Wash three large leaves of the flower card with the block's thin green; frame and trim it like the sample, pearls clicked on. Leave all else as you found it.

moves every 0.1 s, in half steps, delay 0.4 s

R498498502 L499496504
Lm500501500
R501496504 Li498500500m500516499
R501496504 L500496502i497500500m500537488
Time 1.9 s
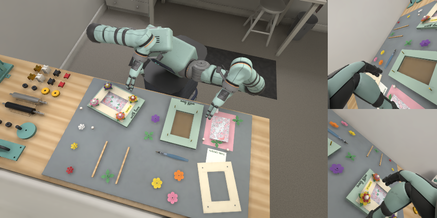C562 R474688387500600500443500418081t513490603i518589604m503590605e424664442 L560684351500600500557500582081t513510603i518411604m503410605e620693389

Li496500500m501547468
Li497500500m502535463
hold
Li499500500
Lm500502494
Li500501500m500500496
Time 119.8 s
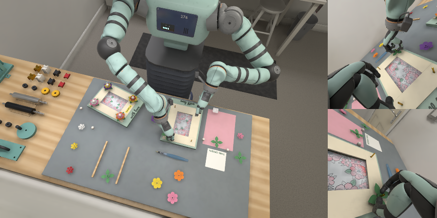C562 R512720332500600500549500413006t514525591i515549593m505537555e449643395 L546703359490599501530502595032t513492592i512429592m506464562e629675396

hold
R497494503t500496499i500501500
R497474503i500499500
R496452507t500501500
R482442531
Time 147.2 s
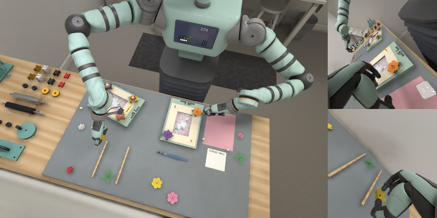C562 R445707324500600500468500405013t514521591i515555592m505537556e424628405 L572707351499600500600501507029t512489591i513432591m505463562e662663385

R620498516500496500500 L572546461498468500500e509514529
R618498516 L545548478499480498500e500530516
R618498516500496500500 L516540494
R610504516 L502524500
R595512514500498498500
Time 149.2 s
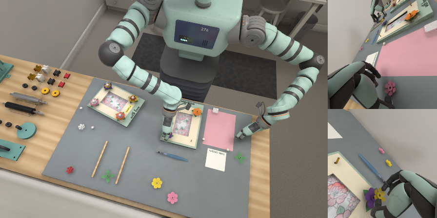C562 R510713332500600500474500403013t514520591i515555592m505537557e455633379 L602720333500600500586500551029t512489591i513432591m505463562e669659398

R500504500 L497520503
R500506502 L500512502i501505500
R499506504 L500506502i500505500
R497504503 Lt500499500i500505500
R498502501 Lt500503500i501505500
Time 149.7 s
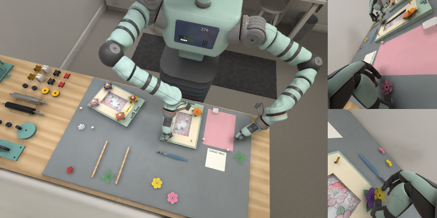C562 R511714332500600500474500403013t514520591i515555592m505537557e455634379 L602724333500600500586500551023t513485590i514435591m505463562e669662398

Lt500504500i501505500
Li501505500
Li500505500
Li500505500
Lt499501500i500505500
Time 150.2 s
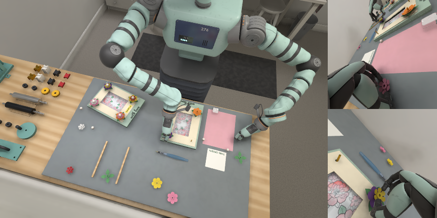C562 R511716332500600500474500403013t514520591i515555592m505537557e456635379 L602725333500600500586500551020t513485590i515443591m505463562e668663398

Li501505500
Li501505500
Lt500501500i500505500
Li500503500
Lt500498500i500501499m500500499
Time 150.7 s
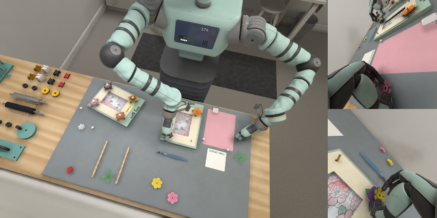C562 R511716332500600500474500403013t514520591i515555592m505537557e456635379 L602725333500600500586500551018t513488590i515450592m505463562e668663398

Lt500497500i500501498m500500497
L500494502
Lm500500497
L497496503m500500497
hold
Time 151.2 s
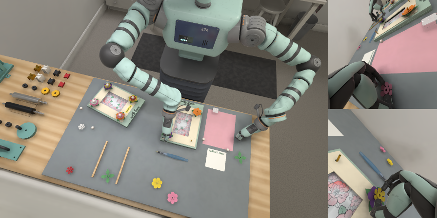C562 R511716332500600500474500403013t514520591i515555592m505537557e456635379 L602725333500600500586500551017t513487591i515452592m505463561e668663398

hold
Lm500500499
hold
Ri500497499 L500494502
R500502502t500501500i500499500 L500482502m500500499
R499504504t500499500i500501500 L495466503
R497502503t500498500 L483444510500502500500
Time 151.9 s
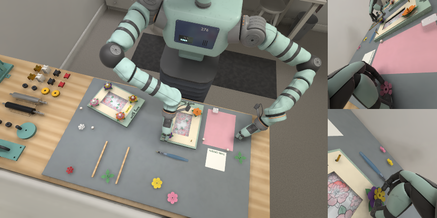C562 R511716332500600500474500403013t514520591i515555592m505537557e456635379 L602724333500600500586500551017t513487591i515452592m506463557e669663398

Rt500497500i500502500 L463428522500504500500
Rt499496500i499506500m500500501 L430436538500508500500t500497499i501504499
R500492502i499507500m500500503 L402454553500514500500m500500499
R500470502t499498499m500500504 L389472560500516500500e468546455
R500448502 L387486562502516500500i501505498
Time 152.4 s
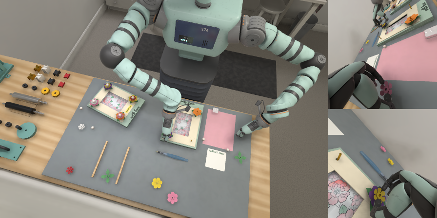C562 R510717332500600500474500403015t514519591i515556592m505537557e456636379 L598713335500600500587500550017t513487591i515452592m506463556e670655396

R500442502m500500502 L385494563501516502500
R500448502 L385498563500516502500
R499468504 L389502560500516500500
L401508555500514500500e415566453
Rm500500501 L433522536500508502500
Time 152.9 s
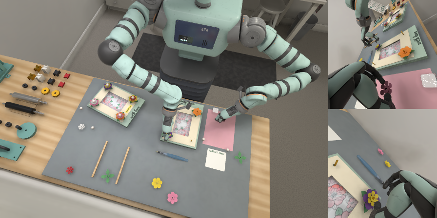C562 R511708332500600500474500403022t513515590i514563592m505537561e455630380 L569707351500600500593500537016t513486591i516451593m506463555e660666383

L468530519500504502500
L489520510
hold
hold
hold
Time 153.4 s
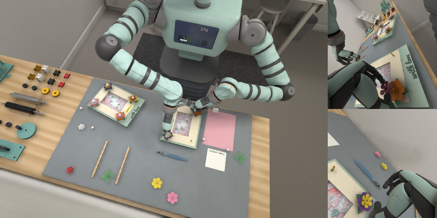C562 R510705332500600500474500403022t513515590i514563592m505537562e454627380 L547712362500600499596500528016t513486591i516451593m506463555e642682374

L501500502
L503502503
L501504502
L500506502
L500506502
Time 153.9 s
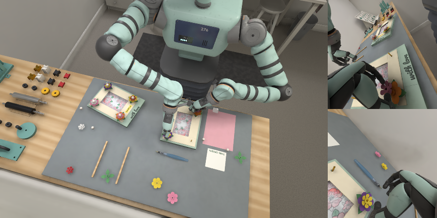C562 R511705332500600500474500403022t513515590i514563592m505537563e454627380 L547713363500600500596500527016t513486591i516451593m506463555e642683375

L500504502
L500502502
hold
hold
L500500502i500504498
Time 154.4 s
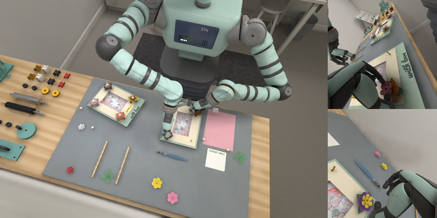C562 R511704332500600500474500403022t513515590i514563592m505537563e454627380 L548716363500600500596500527016t513486591i516451593m506463555e642684376

L500504502t500499500i500501499
Lt500501500i500499500
L500500502t500502500i500499500
Lt499503500i500498500
L500494502t500504500i500495500m500500501
